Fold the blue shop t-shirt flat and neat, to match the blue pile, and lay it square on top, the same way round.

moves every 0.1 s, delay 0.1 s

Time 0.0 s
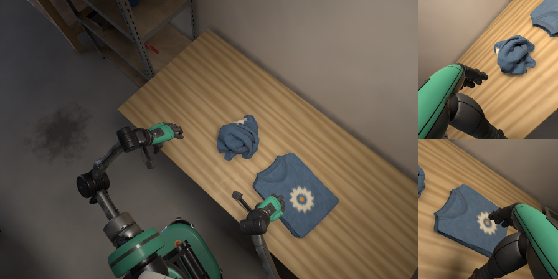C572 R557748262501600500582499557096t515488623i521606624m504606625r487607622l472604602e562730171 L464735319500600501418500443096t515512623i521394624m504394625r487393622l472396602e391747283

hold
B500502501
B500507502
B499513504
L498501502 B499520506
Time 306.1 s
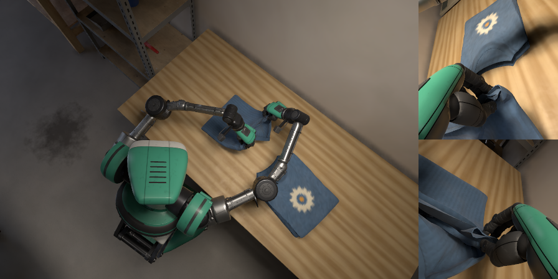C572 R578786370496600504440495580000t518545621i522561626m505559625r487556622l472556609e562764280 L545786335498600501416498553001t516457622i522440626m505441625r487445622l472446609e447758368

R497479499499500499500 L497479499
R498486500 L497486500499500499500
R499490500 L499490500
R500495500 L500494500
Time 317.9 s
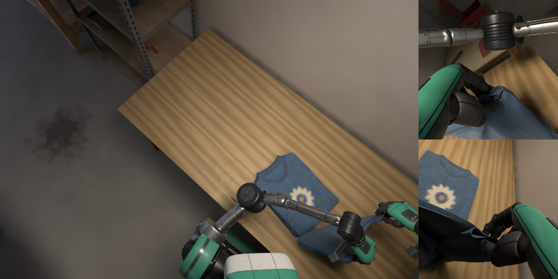C572 R666744252507599491456511589000t517545621i522561626m505559625r487556622l472556609e653746176 L629744221508599492424511564001t517457622i522440626m505441625r488446622l472446609e544746270

R490517511498500498500 L489518512498500499500e483511518
R490517512 L490516512498500498500
R489516512498500499500 L490516512498500498500
R489517511498500498500 L489517512498500498500t505462476
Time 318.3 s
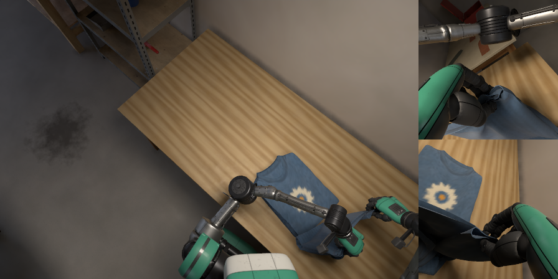C572 R662751256510599489456515589000t517545621i522561626m505559625r487556622l472556609e653749177 L625751226510599489424515563001t517456622i522440626m505441625r487446622l472446609e537750277

R488515512498500498500 L489516512498500499500
R489516513498500498500 L488515513498500499500
R488515514498500498500 L488515513498500499500
R488514514 L488515514498500498500
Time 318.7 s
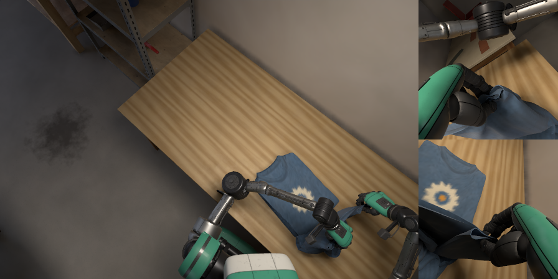C572 R657758261512598485457518588000t517545621i522561626m505559625r487556622l472556609e653752180 L621758231512598486424518563001t517456622i522440626m505441625r487446622l472446609e531758282

R488514514498500498500 L488514514498500498500
R489513513 L488512513498500499500
R490511511498500499500 L490511511498501499500
R492507509499500499500 L492508508
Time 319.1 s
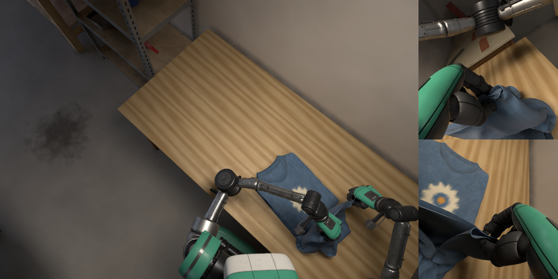C572 R653764267515597483457522588000t517545621i522561626m505559625r487556622l472556609e652753184 L616764236515597483425522562001t517456622i522440626m505441625r487446622l472446609e524765286

R494505506 L495505505499500500500
R497502503 L497502503
hold
hold
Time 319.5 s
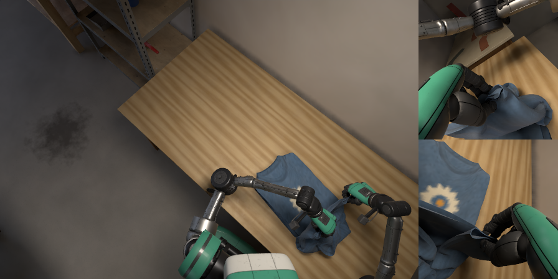C572 R650767270515597482457523587000t517545621i522561626m505559625r487556622l472556609e651754186 L614767239515597481425524562001t517456622i522440626m505441625r487446622l472446609e521768287

hold
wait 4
B501505500
L499500500500500499500 B505517500
B509533500
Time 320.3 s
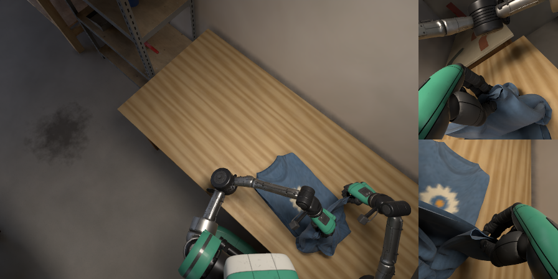C572 R650767270515597482457522588000t517545621i522561626m505559625r487556622l472556609e651754187 L613767239515597482425523562001t517456622i522440626m505441625r487446622l472446609e520768288

R496500505499500499500 B513545500
R495500505 L496499505 B514550500
B513546500
B510536500
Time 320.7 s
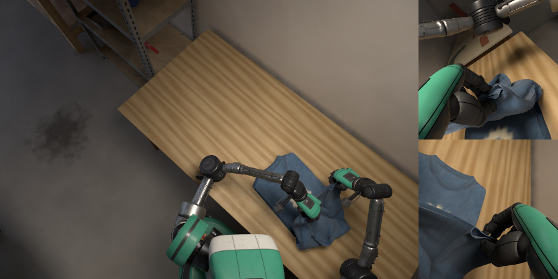C572 R637767286516597482457524587000t517545621i522561626m505559625r487556622l472556609e640754200 L600767255516597481425524562001t517456622i522440626m505441625r487446622l472446609e509768301

B505519500
hold
hold
hold
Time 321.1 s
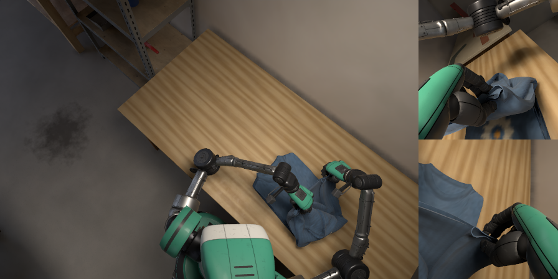C572 R633767291516597482457523587000t517545621i522561626m505559625r487556622l472556609e633754207 L596767260516597481425524562001t517456622i522440626m505441626r487446622l472446609e503768308

hold
hold
hold
hold
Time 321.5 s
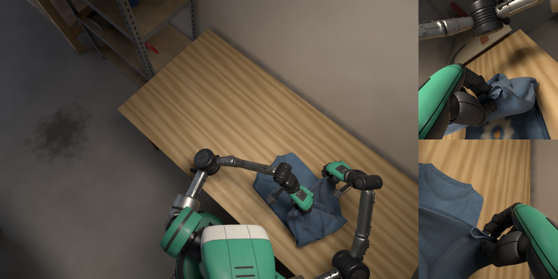C572 R632767291516597482457523587000t517545621i522561626m505559625r487556622l472556609e633754207 L596767260516597481425524562001t517456622i522440626m505441626r487446622l472446609e503768308

hold
hold
hold
hold
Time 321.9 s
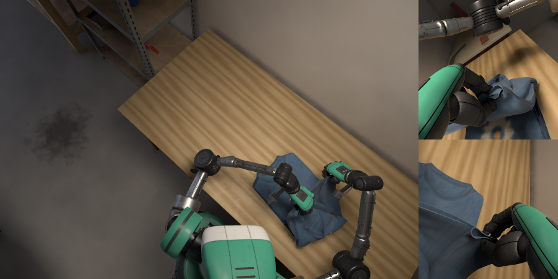C572 R633767291516597482457523587000t517545621i522561626m505559625r487556622l472556609e633754207 L596767260516597482425524562001t517456622i522440626m505441626r487446622l472446609e503768308

hold
R498501501 L498501501
R497504503 L497504503
R494507507499500499500 L494507506499500499500
R493509509498501498500 L493510509
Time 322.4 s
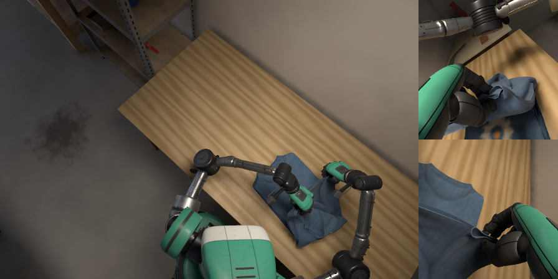C572 R632767291516597482457523587000t517545621i522561626m505559625r487556622l472556609e633754207 L596767260516597482425524562001t517456622i522440626m505441626r487446622l472446609e502769308

R491512510 L491512511498500499500
R490513510499501498500 L490513511498500499500
R490514511499500498500 L490514511498500498500
R490514511498500498500 L490514511
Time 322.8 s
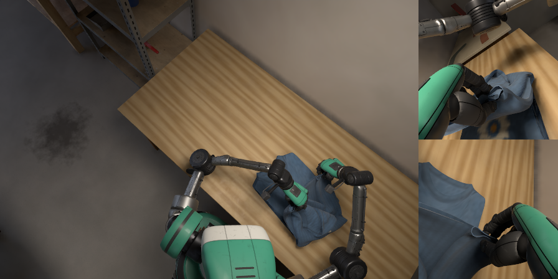C572 R629772295518596480459526587000t517545621i522561626m505559625r487556622l472556609e632756210 L592772264517596479426527561001t517456622i522440626m505441626r487446622l472446609e497774310

R491515511498501499500 L490515511498500499500
R491515511498501499500 L491515511498500499500
R491515511499501498500 L491516511498500499500
R491515510499501498500 L491515510499500499500
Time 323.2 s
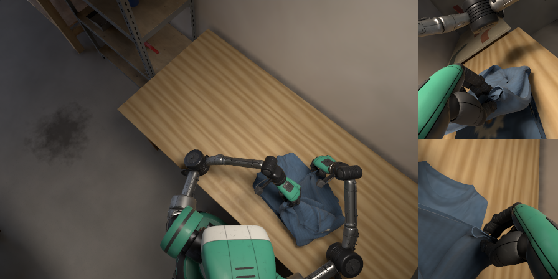C572 R625778300519595477460529587000t517545621i522561626m505559625r487556622l472556609e630757214 L589778269519595477426530561001t517456622i522440626m505441626r487446622l472446609e490779310

R491515510499501498500 L491515510499500498500
R491516510498500498500 L491515509498500498500
R492516509 L491516510
R491516509498501499500 L491516510498499499500
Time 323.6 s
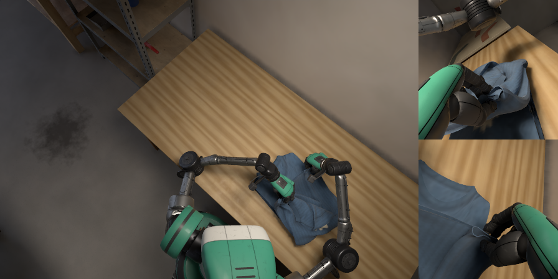C572 R622785304522594475462532587000t517545621i522561626m505559625r487556622l472556609e628759218 L585785273522594475427533560001t517456622i522440626m505441626r487446622l472446609e484784310

R492515509498501498500 L492516509
R492516509 L492516509498500498500e485507498
R492516509499500498500 L492516509
R492517509498500498500 L492517509498500498500
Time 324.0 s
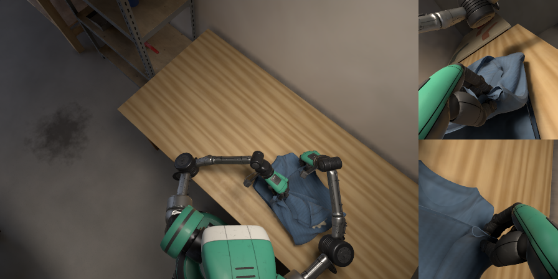C572 R619791308524593472463535586000t517545621i522561626m505559625r487556622l472556609e625761222 L582791277524593472427536559001t517456622i522440626m505441626r487446622l472446609e478788309

R492517509498500498500 L492517508
R493517508498500498500e493502508 L492517508498500499500
R493517507498500498500e494502508 L493516508498500499500
R493517507e494503508 L493517508498500498500
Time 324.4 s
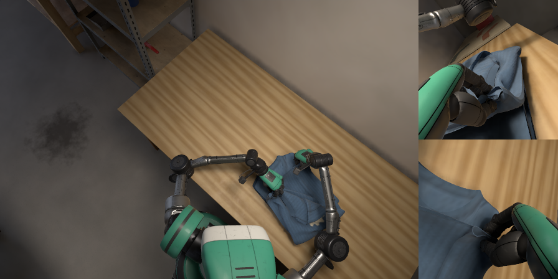C572 R616799311526592469464539585000t517545621i522561626m505559625r487556622l472556609e622763226 L579799280526592470428539558001t517456622i522440626m505441626r487446622l472446609e472792307

R494517507499500499500 L493516507498500498500
R495513506499500498500 L494513506
R495511504 L496511504i497528487
R497507503499500499500 L497509503499499500500t505462475
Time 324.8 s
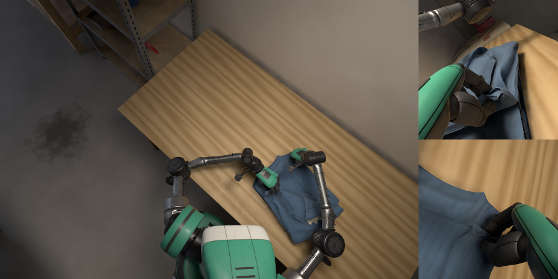C572 R614805314528590467465541584000t517545621i522561626m505559625r487556622l472556609e620765229 L577805283528590467430543557001t517456623i522440626m505440626r487446622l472446609e468795305

R498504502
hold
hold
hold
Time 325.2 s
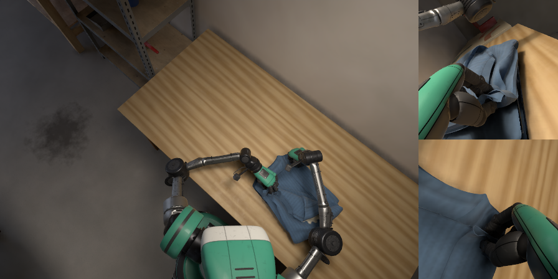C572 R613807315529590467465542584000t517544622i522560626m505559625r487556622l472556609e618765230 L576806284529590466429544556002t517457623i523441626m505440626r487446622l472446609e467796305

L500503500
hold
Rt504534479i497475489m500488495
R501500500t502527485i498479491m500490496
R501499501500500501500t502523489i498482493m499492497
R500498501t500517492i497485494m499493497r501499500l500501500
Rt498503499i497493498m500497499r501502500l500504500
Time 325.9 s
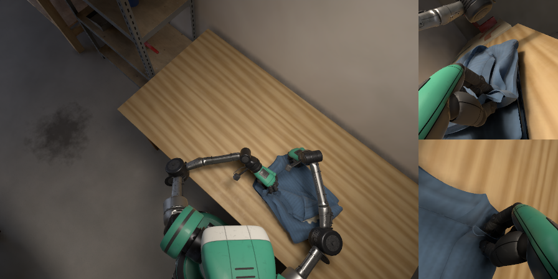C572 R613807315528590467465542584001t518544622i525560626m505560625r487556622l472556609e618765230 L576806284529590466429544556002t517457623i523441626m505440626r487446622l472446609e467796305

R500497501t498490502i498501499m500502500r500506500l500507500
R500497501501501501500t498490502i498500500m501500500r500504499
R500497501t498485502i499505500m500505500r500507499l500507500
Rt499491501m500504500
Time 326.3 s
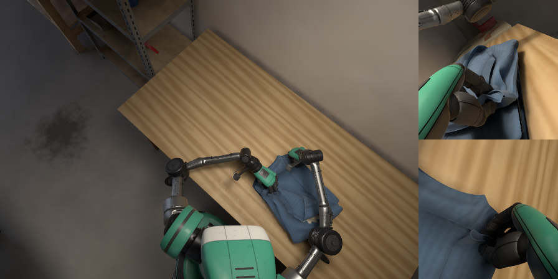C572 R612806315528590467465541584009t516537624i521560625m504561625r487560622l472562609e618765230 L576806284529590466429544556002t517457623i523441626m505440626r487446622l472446609e467796305

Rt500496500
R500499500
Rt500501500
hold
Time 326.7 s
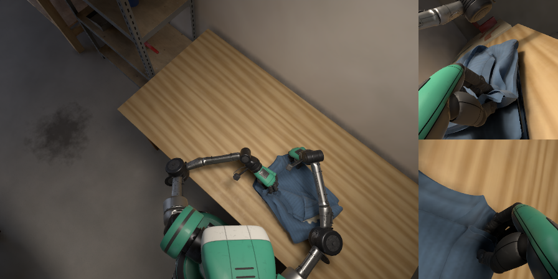C572 R612806315527591467465541584021t515529624i521564625m504564625r488565621l472567609e618765230 L576806284529590466429544556002t517457623i523441626m505440626r487446622l472446609e467796305

hold
R498498504502500501500t500498500i500502500m500502500r500502500l500503500
R495494507504500503500t500497500m500503500
R494488507507500505500t500495500i500505500m500505500r500505500l500505500
R496482504509501507500t500498500i500502500m500502500r500502500l500502500
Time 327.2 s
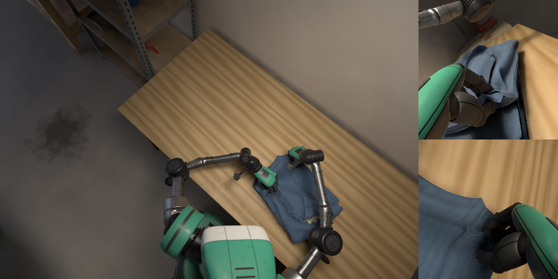C572 R611805317525592470464538585023t515528624i521566625m504566625r488567621l472569609e618765230 L576806284529590466429544556002t517457623i523441626m505440626r487446622l472446609e467796305

R500473500511503508500t500496500i500504500m500504500r500504500l500504500
R503467497511505508500t500498500i500502500m500502500r500502500l500502500
R505469494510506506500t500497500i500503500m500503500r500503500l500503500
R506476491507505505500
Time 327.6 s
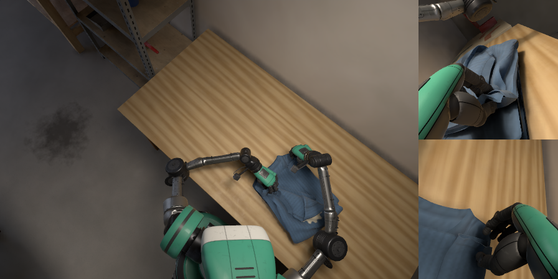C572 R611795318515597483465521591032t515524624i521570625m504571625r488571621l472573609e623765225 L576806284529590466430544556002t517457623i523441626m505440626r487446622l472446609e467796305

R509482487504504503500
R513485483503504503500e513496480
R516486477502504502500
R519486473502503502500
